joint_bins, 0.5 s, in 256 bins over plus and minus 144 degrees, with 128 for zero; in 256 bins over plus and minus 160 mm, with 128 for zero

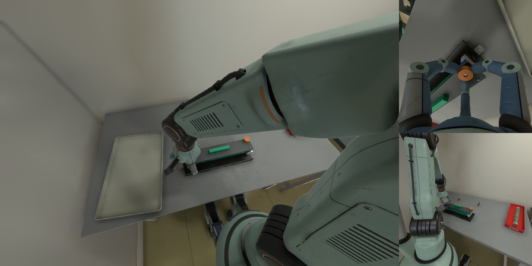R joints -35 -1 130 -9 42 28, 259 187 81, 0 1 -100, 97 23 0, 26, tips 0 -21 131, 18 10 131, -18 10 131. Torso joints 153. Base. Head -14 56. Camera 51 193 591, 54 -14 -83, -24 -97 0

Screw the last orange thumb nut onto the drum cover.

128 128 128 128 128 75 53 128 127 129 130 129 129 126 130 129 128 128 128 128 128 128
